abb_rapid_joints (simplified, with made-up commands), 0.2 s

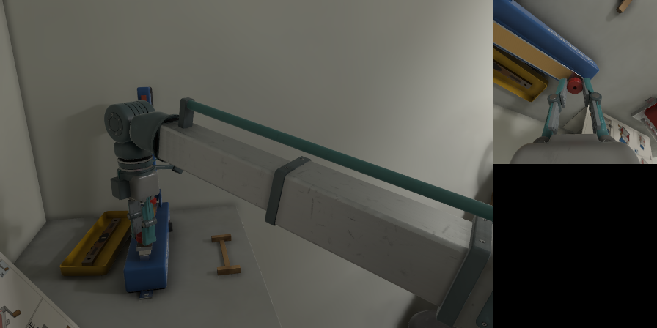R joints 45 101 199 199 0 -101 98, 650 -593 112, 0 -1 -100, -61 79 -1, 26. Torso joints 485. Base. Camera 557 68 458, -17 -94 -30, -98 18 -1
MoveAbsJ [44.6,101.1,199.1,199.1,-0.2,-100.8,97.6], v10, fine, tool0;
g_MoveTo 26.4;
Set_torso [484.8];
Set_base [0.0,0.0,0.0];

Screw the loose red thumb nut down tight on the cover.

MoveAbsJ [44.7,101.1,199.8,199.8,0.1,-101.1,130.5], v20, fine, tool0;
g_MoveTo 14.9;
Set_base [-0.2,0.0,0.0];
